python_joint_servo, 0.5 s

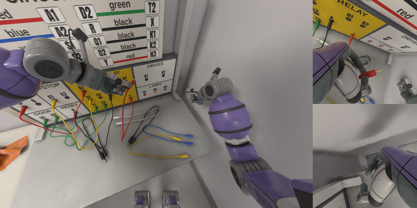R joints 37 20 -11 109 21 -90 136, 548 -183 933, 65 58 -49, -1 -64 -77, 11, tips 17 29 107, 17 65 107, 7 43 74, -10 40 66. L joints 92 67 -71 131 81 -59 134, 426 90 1092, 4 -91 -42, -54 -37 75, 0, tips 17 -35 106, 19 -56 108, 6 -45 63, -10 -43 55. Torso joints 480. Base. Head 0 52. Camera 136 0 1364, 62 0 -79, 0 -100 0
right.servo_j([0.643, 0.347, -0.185, 1.911, 0.360, -1.576, 2.379])
right.gripper.move(0.011)
right.move_thumb(0.017, 0.029, 0.107)
right.move_index(0.017, 0.065, 0.107)
right.move_middle(0.007, 0.043, 0.074)
right.move_ring(-0.010, 0.040, 0.066)
left.servo_j([1.601, 1.173, -1.233, 2.279, 1.416, -1.030, 2.332])
left.gripper.move(0.000)
left.move_thumb(0.017, -0.035, 0.106)
left.move_index(0.019, -0.056, 0.108)
left.move_middle(0.006, -0.045, 0.063)
left.move_ring(-0.010, -0.043, 0.055)
torso.move(0.480)
base.move(0.000, 0.000, 0.000)
head.move(0.000, 0.907)

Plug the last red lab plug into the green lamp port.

right.servo_j([0.645, 0.348, -0.184, 1.914, 0.362, -1.579, 2.379])
right.move_thumb(0.018, 0.028, 0.107)
right.move_index(0.018, 0.066, 0.108)
left.servo_j([1.741, 0.682, -1.323, 2.186, 0.988, -1.325, 2.838])
left.move_thumb(0.020, -0.053, 0.095)
left.move_index(0.022, -0.039, 0.096)
left.move_middle(0.006, -0.045, 0.062)
left.move_ring(-0.010, -0.042, 0.056)
torso.move(0.479)
